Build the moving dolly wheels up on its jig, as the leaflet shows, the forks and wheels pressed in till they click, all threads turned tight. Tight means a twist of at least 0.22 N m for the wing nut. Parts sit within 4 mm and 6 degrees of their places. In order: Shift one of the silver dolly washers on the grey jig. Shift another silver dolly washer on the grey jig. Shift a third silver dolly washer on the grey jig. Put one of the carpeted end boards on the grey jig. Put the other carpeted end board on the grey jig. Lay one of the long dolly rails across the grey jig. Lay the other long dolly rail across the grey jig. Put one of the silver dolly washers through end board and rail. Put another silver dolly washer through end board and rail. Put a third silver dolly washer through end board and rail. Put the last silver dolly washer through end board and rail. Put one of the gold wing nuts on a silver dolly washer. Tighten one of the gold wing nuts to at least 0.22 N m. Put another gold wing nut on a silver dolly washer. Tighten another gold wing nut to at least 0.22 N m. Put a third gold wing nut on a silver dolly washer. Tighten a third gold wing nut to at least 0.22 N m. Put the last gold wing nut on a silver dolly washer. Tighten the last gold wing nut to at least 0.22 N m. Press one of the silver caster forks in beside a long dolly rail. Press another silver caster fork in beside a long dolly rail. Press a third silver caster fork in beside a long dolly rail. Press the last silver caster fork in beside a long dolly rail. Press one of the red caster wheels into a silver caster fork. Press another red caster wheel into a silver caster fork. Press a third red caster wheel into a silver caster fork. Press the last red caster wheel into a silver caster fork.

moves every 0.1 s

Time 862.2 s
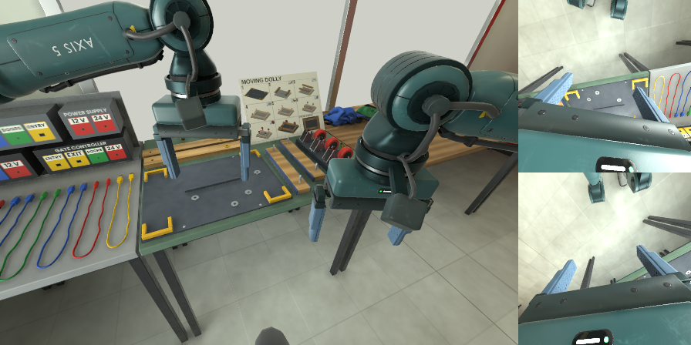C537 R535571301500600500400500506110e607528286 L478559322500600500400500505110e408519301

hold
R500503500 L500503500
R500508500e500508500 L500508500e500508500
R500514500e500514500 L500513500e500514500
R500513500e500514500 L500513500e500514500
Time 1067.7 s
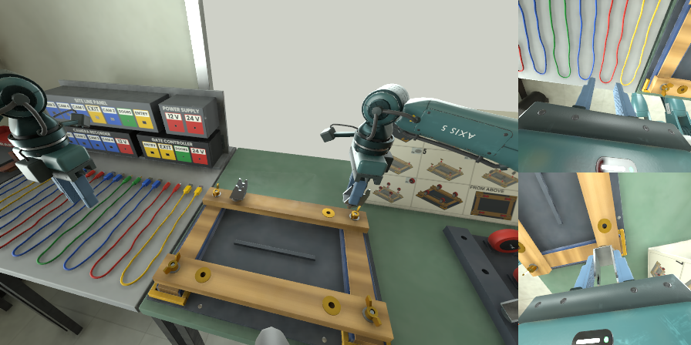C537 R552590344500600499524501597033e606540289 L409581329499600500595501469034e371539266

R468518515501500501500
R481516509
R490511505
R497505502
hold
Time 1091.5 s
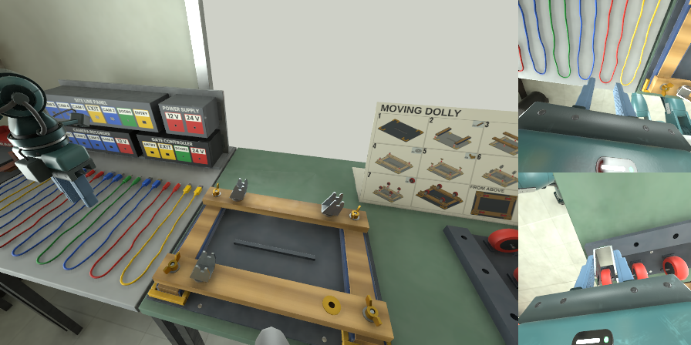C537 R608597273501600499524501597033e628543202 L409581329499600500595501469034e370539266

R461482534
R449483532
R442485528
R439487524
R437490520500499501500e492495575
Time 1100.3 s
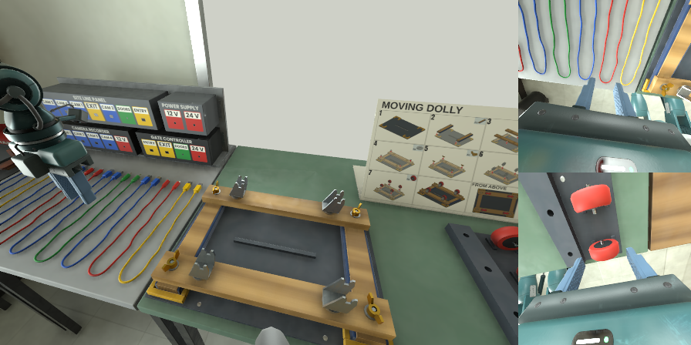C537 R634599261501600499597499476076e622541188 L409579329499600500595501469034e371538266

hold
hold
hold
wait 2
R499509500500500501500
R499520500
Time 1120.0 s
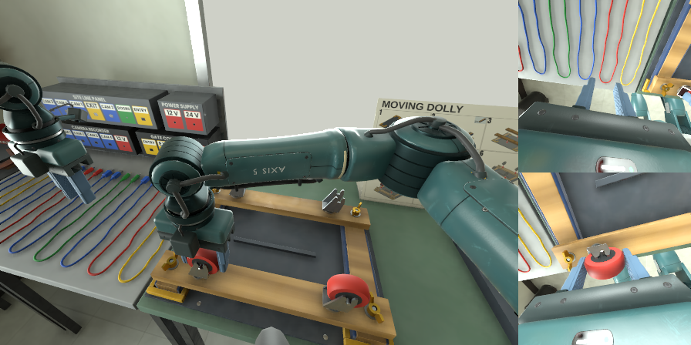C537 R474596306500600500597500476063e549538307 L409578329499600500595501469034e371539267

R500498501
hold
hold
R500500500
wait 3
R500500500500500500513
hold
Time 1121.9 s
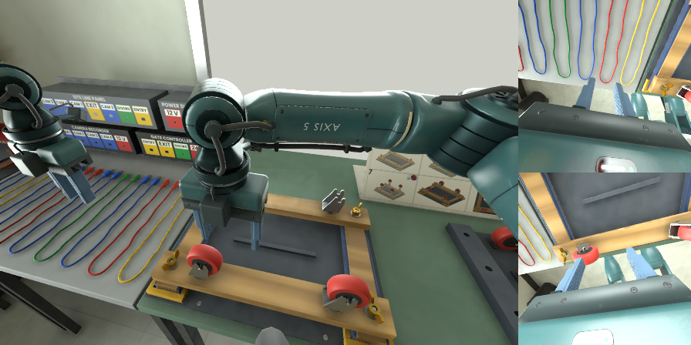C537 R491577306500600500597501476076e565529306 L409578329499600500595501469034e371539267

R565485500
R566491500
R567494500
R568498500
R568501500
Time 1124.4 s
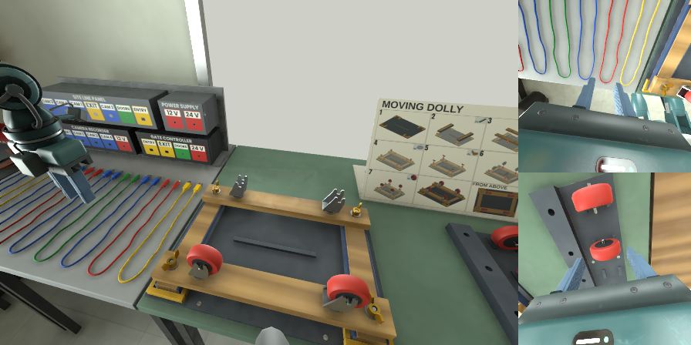C537 R643599305501600499597499477076e634543232 L409578329499600500595501469034e371539267

hold
hold
hold
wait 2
R501509500
R501519500
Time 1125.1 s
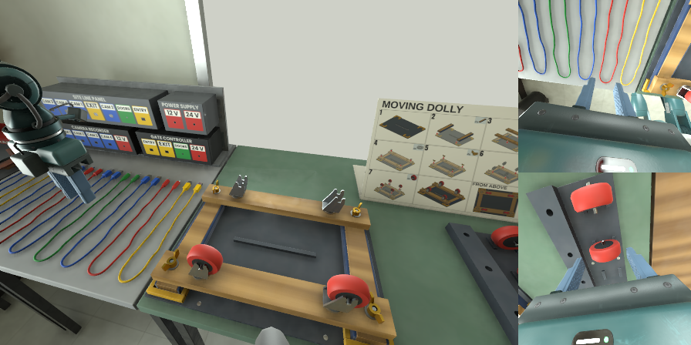C537 R644602305501600499597499476076e634543232 L409578329499600500595501469034e371539267

R501526500
R500525500
R500520500
R500513500
hold
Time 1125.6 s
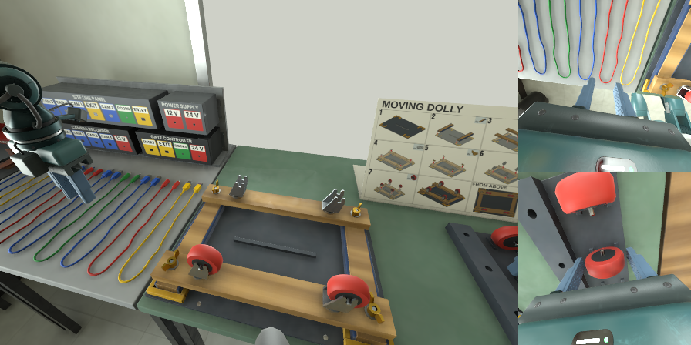C537 R644611305501600499597499477076e634544233 L409578329499600500595501469034e371539267

hold
R500500500
R500500500500500500460
R500500500500500500460
R500500500500500500460
R500500500500500500460
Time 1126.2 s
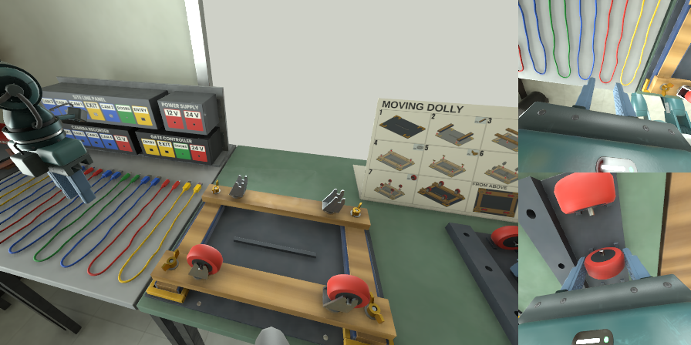C537 R644611305501600499597499477063e634544233 L409578329499600500595501469034e371539267

R500500500500500500490
R500500500500500500490
R500497500500500500490
R500491500
R500486500
R500484500
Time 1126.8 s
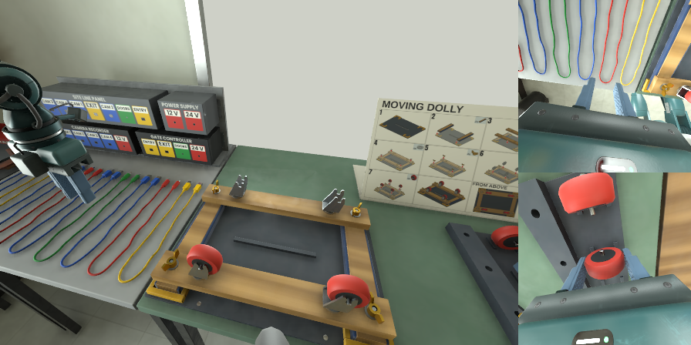C537 R644609305501600499597499477063e634544232 L409578329499600500595501469034e371539267

R500487500
hold
hold
hold
hold
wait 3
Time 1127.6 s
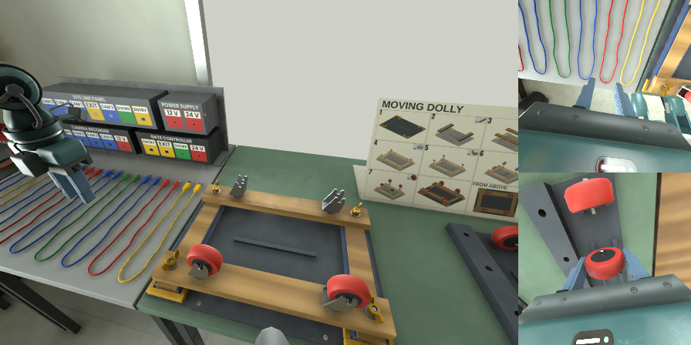C537 R644605305501600499597499477063e634544232 L409578329499600500595501469034e371539267

R488496504
R475492509
R459487514
R450484517
R444481520
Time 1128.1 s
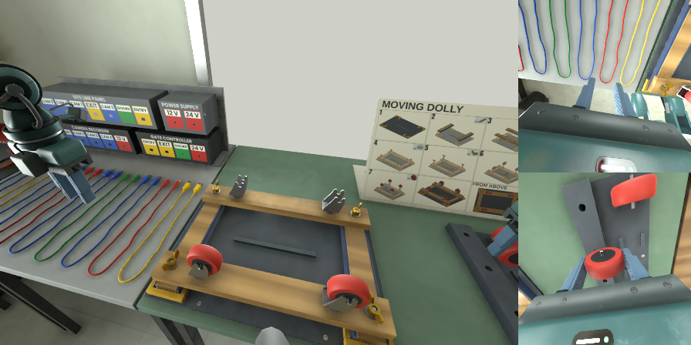C537 R629601311501600499597499476063e634544236 L409578329499600500595501469034e371539267

R440481521
R440482521
R440482520
R440482521e487499543
R440483521e484497545
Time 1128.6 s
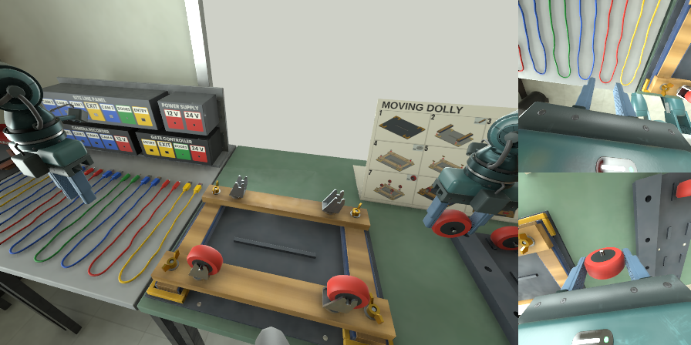C537 R594591323501600499597499476063e629547256 L409579329499600500595501469034e371539267

R439483522
R439484521
R439484521
R440485521
R439486521
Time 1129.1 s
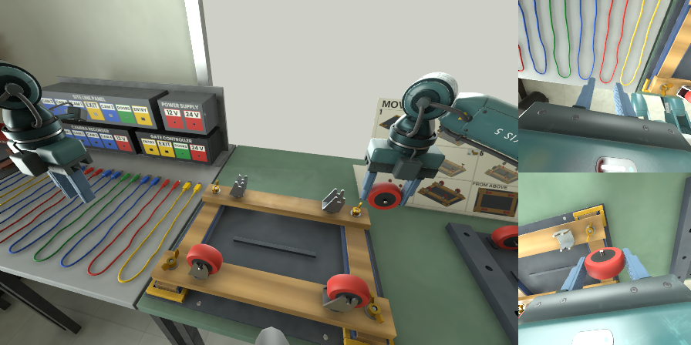C537 R562582335501600499597499476063e615544281 L409578329499600500595501469034e371539267

R439487522e458485540
R439488522e455480536 Le500499500
R439489522e451482533
R439492521
R438491522
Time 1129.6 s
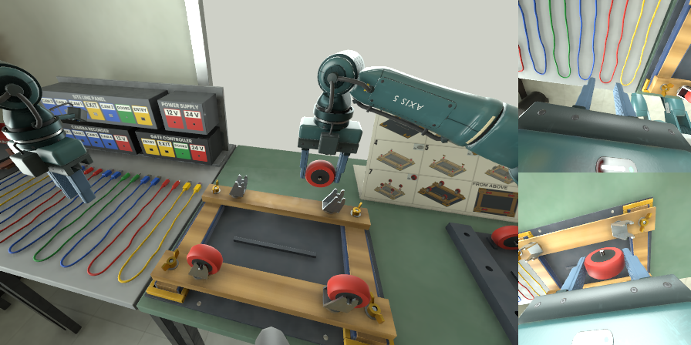C537 R530577346501600499597499476063e590537299 L409578329499600500595501469034e371539267

R438495522
R438497523
R438502523
R440507522
R447513519
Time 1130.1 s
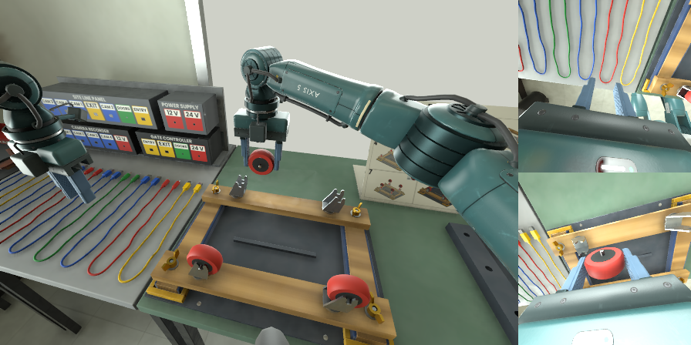C537 R499577357501600499597499476063e555534307 L409578329499600500595501469034e371539267

R458516516
R473516511501500501500
R486513507
R495507504
hold
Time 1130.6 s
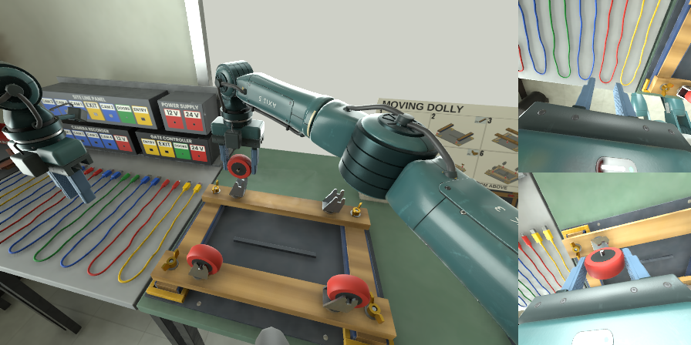C537 R488583361500600500597500476063e536536305 L409578329499600500595501469034e371539267

hold
R501500500
hold
hold
hold
R501507500500501500500
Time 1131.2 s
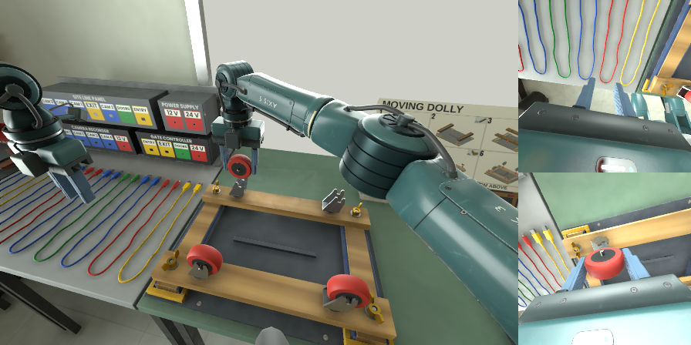C537 R488583361500600500597500476063e537536305 L409578329499600500595501469034e371539267

R501514500
R501518500
R500518500499500500500
R500518500
R499517500
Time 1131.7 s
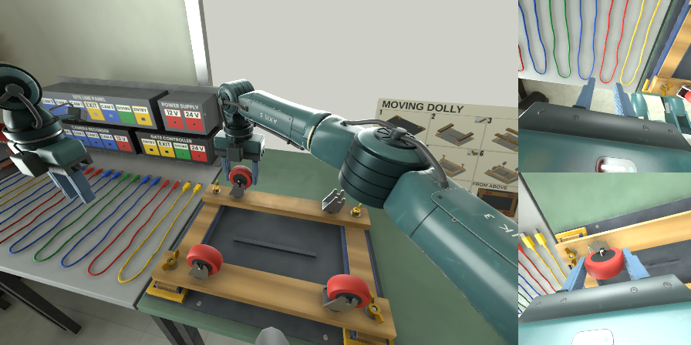C537 R489593361500600499597499475063e537541305 L409578329499600500595501469034e371539267

R500510500
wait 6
R500499500
hold
hold
hold
R500505499
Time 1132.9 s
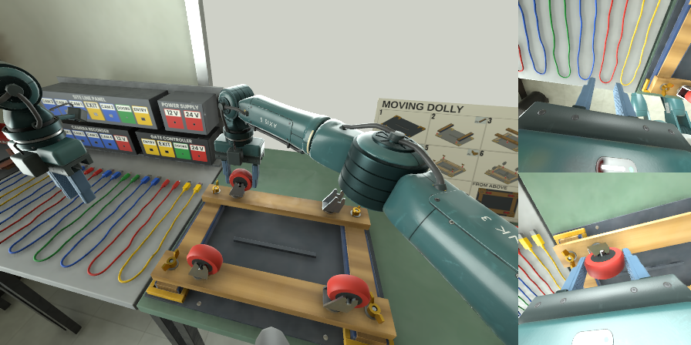C537 R488594361500600499597499475063e537542305 L409578329499600500595501469034e371539267

R500510499
R501513500
R501513500
R501518500500500499500
R501523500
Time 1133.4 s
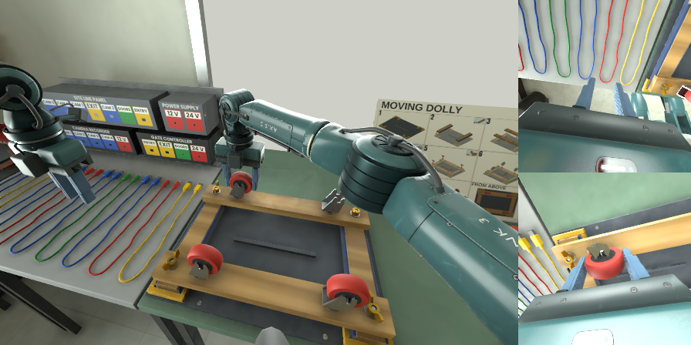C537 R488597362500600500597500475063e538543306 L409578329499600501595501469034e371539267

R501524500
R501522500
R501513500
R501504500
R501500500
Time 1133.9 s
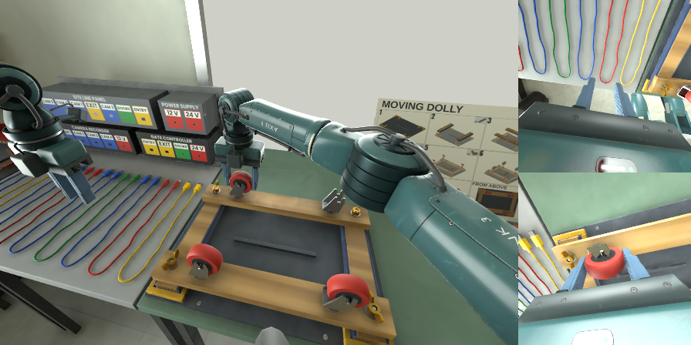C537 R488596362500600500597500476063e538543306 L409578329499600500595501469034e371539267

R501498499
R501497500
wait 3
R500500500500500500500
hold
hold
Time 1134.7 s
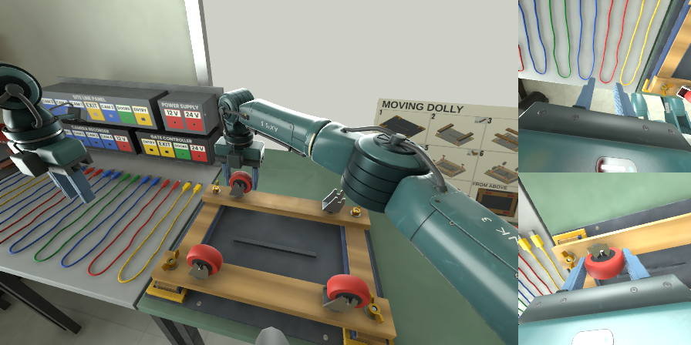C537 R488596361500600500597500475063e539543306 L409578329499600500595501469034e371539267

hold
R500500500500500500513
hold
hold
hold
R500496499
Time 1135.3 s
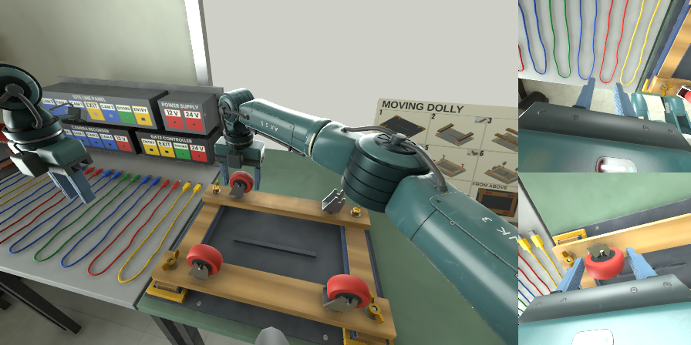C537 R488596361500600500597500475076e539543306 L409578329499600500595501469034e371539267

R502484499499500499500
R508471499
R518461496
R531458493
R545462491
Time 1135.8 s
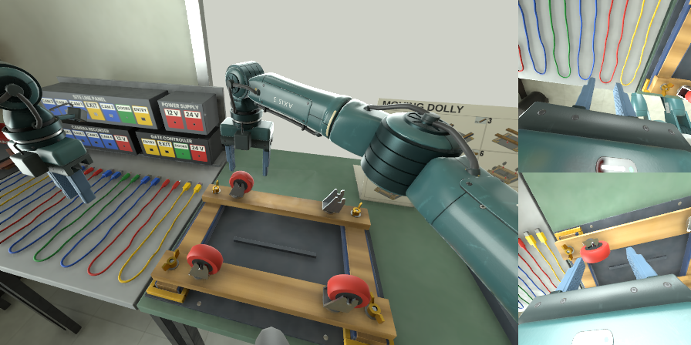C537 R496581360501600500597499475076e547535307 L409578329499600500595501469034e371539267

R555470489
R561479487
R563486487
R564491487e560495485
R565495487499499500500e557494480
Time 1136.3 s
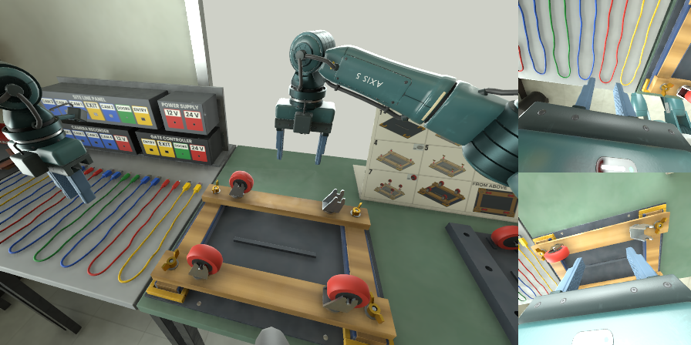C537 R526570353501600500597499475076e579531303 L409578329499600500595501469034e371539267

R565499486e555498477
R564502486
R564503487
R565506487
R564507487
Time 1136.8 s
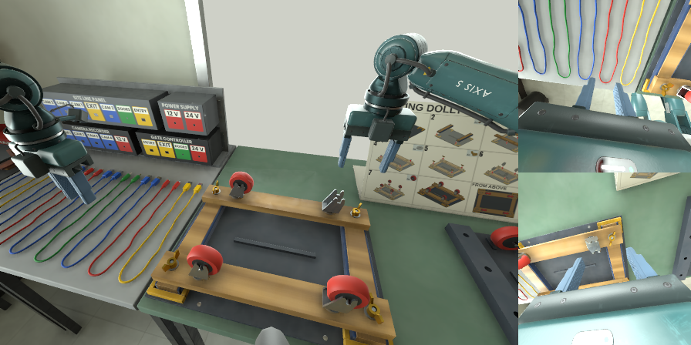C537 R560571346500600499597500476076e605533290 L409578329499600500595501469034e371539267

R564509487
R564510487
R563512487
R562513488
R562514488
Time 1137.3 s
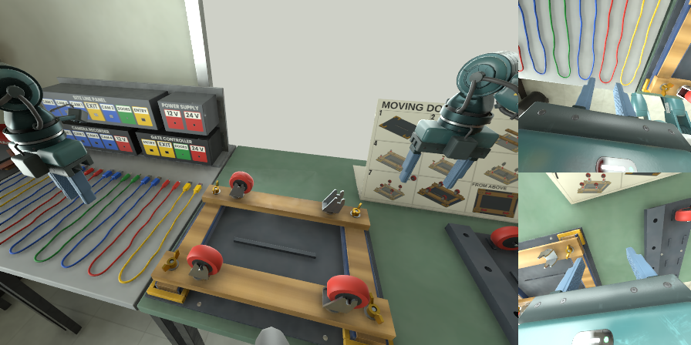C537 R590576340500600499597499476076e621538272 L409578329499600500595501469034e371539267

R563516488
R563518488
R562520488
R561521488
R559524488
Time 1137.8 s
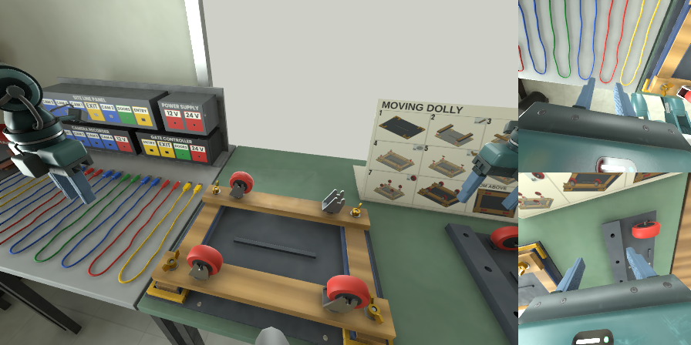C537 R626587332500600499597499476076e628542259 L409578329499600500595501469034e371539267

R555525489
R547526491
R537523493501500499500
R523517495
R512511497
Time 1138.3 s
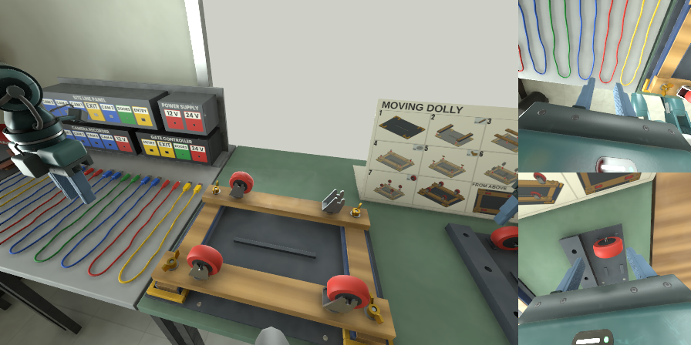C537 R647598327501600499597499476076e630545255 L409578329499600500595501469034e371539267

hold
R501501500
hold
hold
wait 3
R500510500
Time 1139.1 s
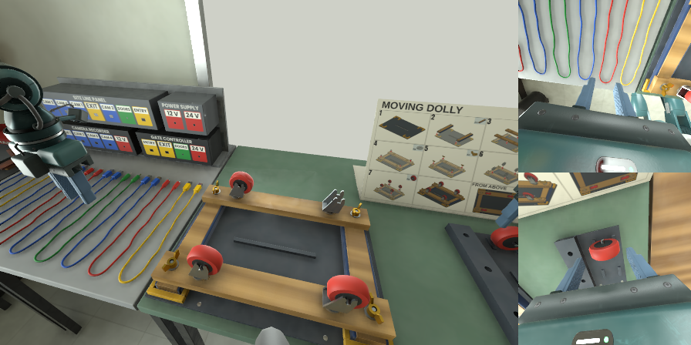C537 R649600327501600499597499476076e630545255 L409578329499600500595501469034e371539267

R500521500500500501500
R500527500
R500526500
R500519500
R500512500
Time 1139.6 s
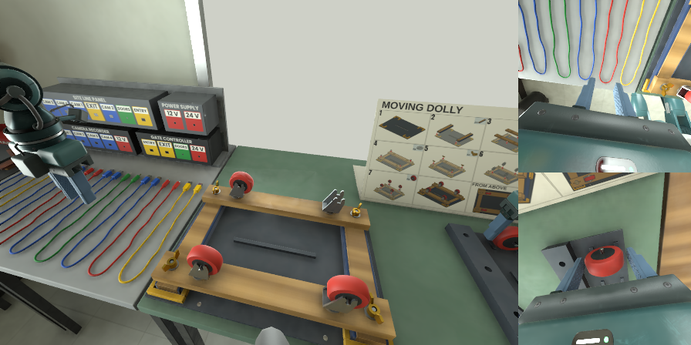C537 R649611327500600499597499476076e629548255 L409578329499600500595501469034e371539267

hold
R500502500
hold
R500500500500500500460
R500499500500500500460
R500499500500500500460
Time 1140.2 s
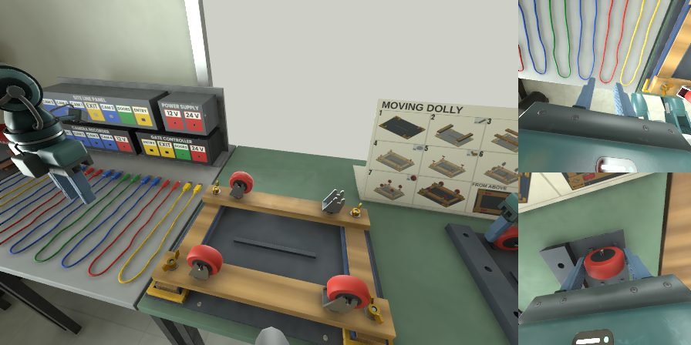C537 R649612327500600499597499477064e629548256 L409578329499600500595501469034e371539267

R500500500500500500460
R500500500500500500490
R500500500500500500490
R500497500500500500490
R500491500
R500486500
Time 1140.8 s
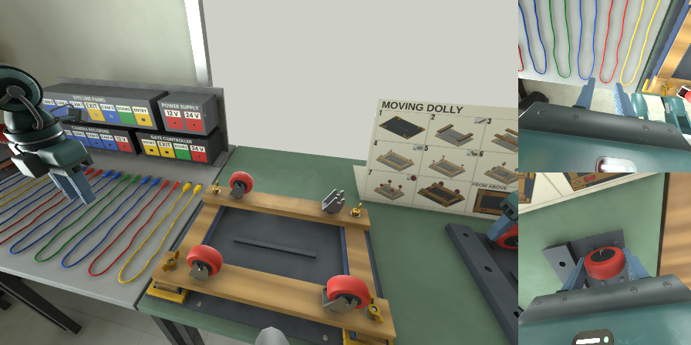C537 R649610327500600499597500477063e629548255 L409578329499600500595501469034e371539267

R500484500
R500487500
hold
hold
hold
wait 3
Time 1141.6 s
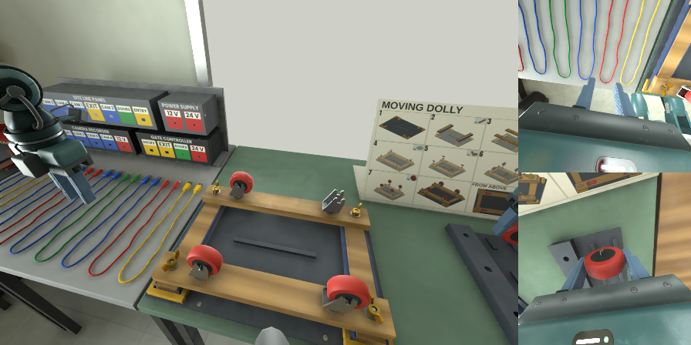C537 R649606327500600499597500476063e630547255 L409578329499600500595501469034e371539267

hold
hold
R489496502
R477490505
R462483507
R452479509
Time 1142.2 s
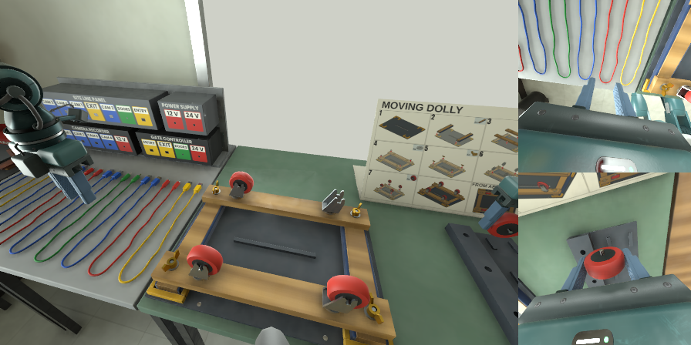C537 R638602329501600499597499476063e630546255 L409578329499600500595501469034e371539267

R445476510e497492509
R442476511e495492514 Le500502499
R442477511e493493518
R442479510499499500500e491496522
R441478511e488493525
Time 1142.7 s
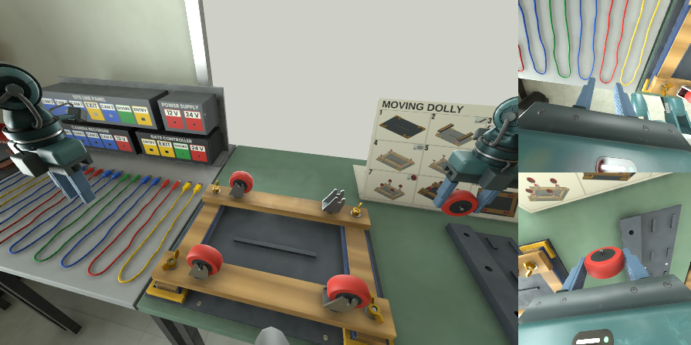C537 R608590335501600499597499477062e627543262 L409578329499600500595501469034e371539267

R441480511
R441482511
R440483511
R441484511
R440487511
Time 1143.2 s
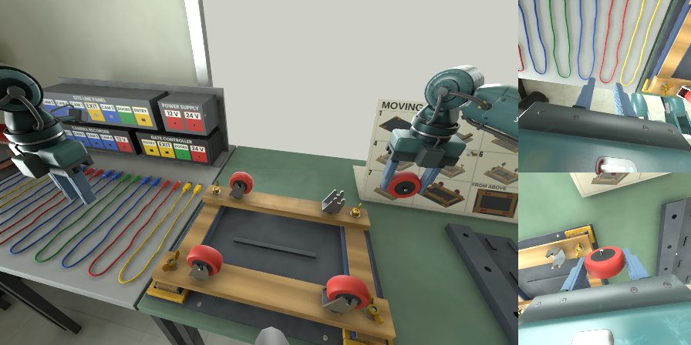C537 R577581341501600499597499477062e617540278 L409579329499600500595501469034e371539267

R439492512e470492532
R441497511
R449504510
R461509507
R476511505
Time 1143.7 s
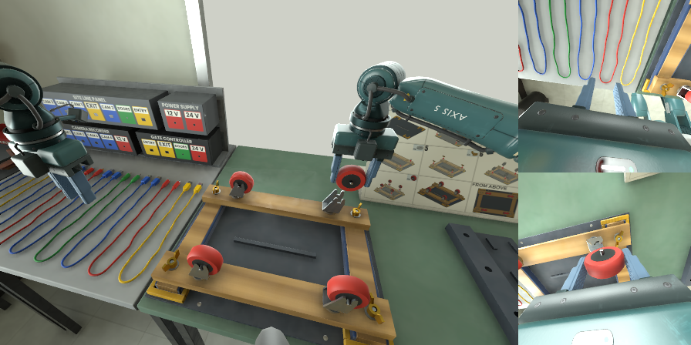C537 R551582346501600499597499477062e602538293 L409578329499600500595501469034e371539267

R488509502
R495505501
hold
hold
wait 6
R501499500
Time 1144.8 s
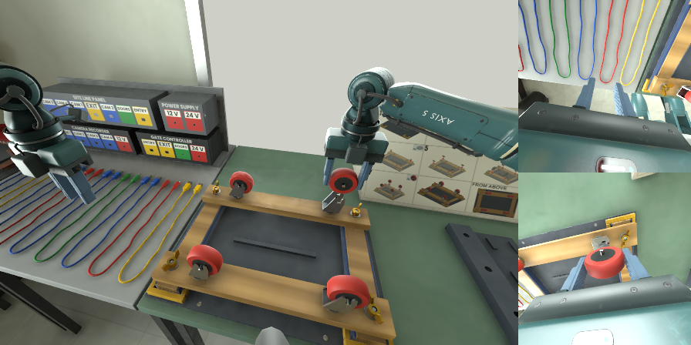C537 R549584347501600499597499477062e600539294 L409578329499600500595501469034e371539267

hold
hold
hold
R501507499
R501514498
R501519498
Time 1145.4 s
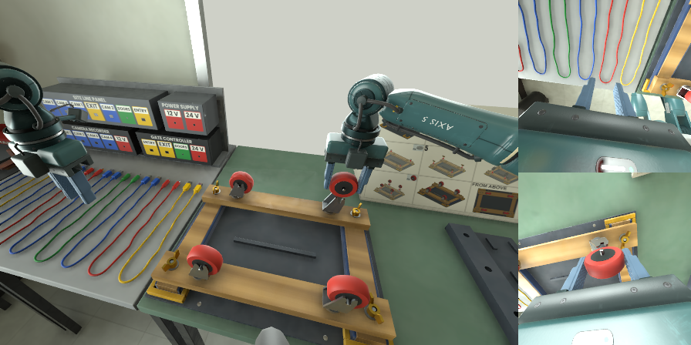C537 R549587346501600499597499477062e601540294 L409578329499600500595501469034e371539267

R500519500
R500518500
R500516500
R500510500
hold
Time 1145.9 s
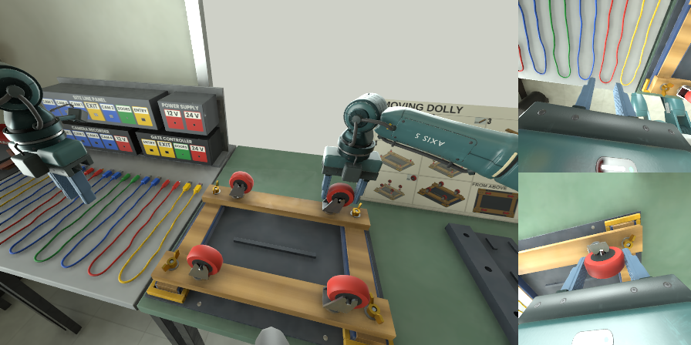C537 R549595346501600499597499477062e601544293 L409578329499600500595501469034e371539267

hold
hold
R500506500499501500500
R500511500
R501515500
R501515500
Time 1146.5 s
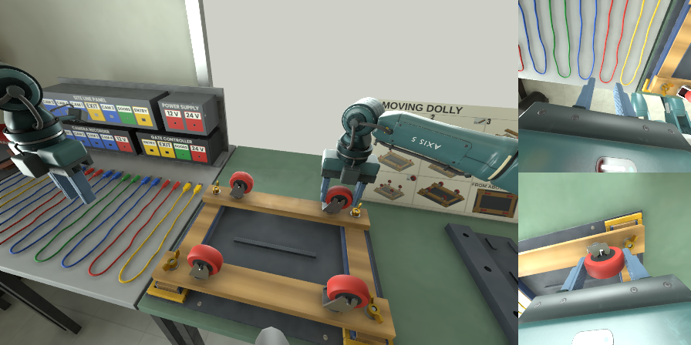C537 R549597347500600498597499476062e601545294 L409578329499600500595501469034e371539267

R501520500
R501525500
R501526500
R501524500
R501515500498500500500
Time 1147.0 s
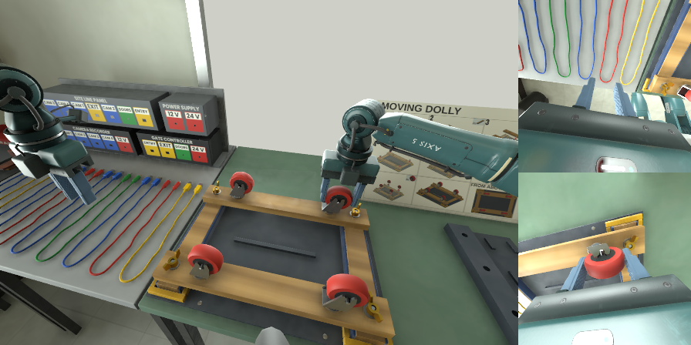C537 R549597347500600500597500476062e601546294 L409578329499600501595501469034e371539268

R501505500
R501501500
R501498500
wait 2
R501497500
hold
